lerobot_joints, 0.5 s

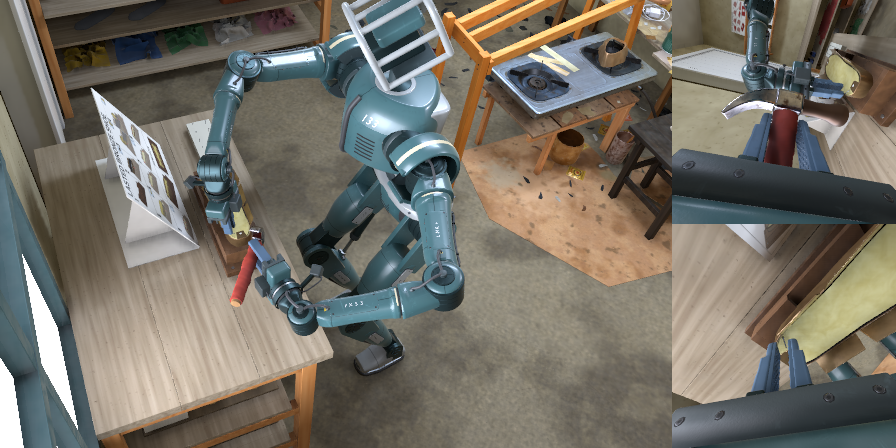R joints 101 1 -108 66 -65 78 95, 489 52 118, -11 7 -99, -56 -83 0, 12. L joints 85 72 -97 90 4 63 167, 483 244 251, 17 -99 -1, 0 1 -100, 30. Torso joints 352. Base. Camera 763 1140 1476, -30 -57 -77, -91 40 7
{"right_j1.pos": 100.9, "right_j2.pos": 0.7, "right_j3.pos": -108.2, "right_j4.pos": 66.4, "right_j5.pos": -65.1, "right_j6.pos": 77.8, "right_j7.pos": 95.0, "right_grip.pos": 11, "left_j1.pos": 84.9, "left_j2.pos": 72.3, "left_j3.pos": -96.9, "left_j4.pos": 89.7, "left_j5.pos": 3.9, "left_j6.pos": 63.3, "left_j7.pos": 167.2, "left_grip.pos": 28, "t1.pos": 352.4, "forward.pos": 0.0, "left.pos": 0.0, "turn_left.pos": 0.0}

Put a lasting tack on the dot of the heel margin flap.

{"right_j1.pos": 99.9, "right_j2.pos": 0.6, "right_j3.pos": -108.7, "right_j4.pos": 66.1, "right_j5.pos": -65.6, "right_j6.pos": 76.9, "right_j7.pos": 94.8, "right_grip.pos": 11, "left_j1.pos": 84.8, "left_j2.pos": 72.4, "left_j3.pos": -96.8, "left_j4.pos": 89.8, "left_j5.pos": 4.0, "left_j6.pos": 63.3, "left_j7.pos": 167.1, "left_grip.pos": 0, "t1.pos": 352.5, "forward.pos": -0.1, "left.pos": -0.1, "turn_left.pos": 0.0}
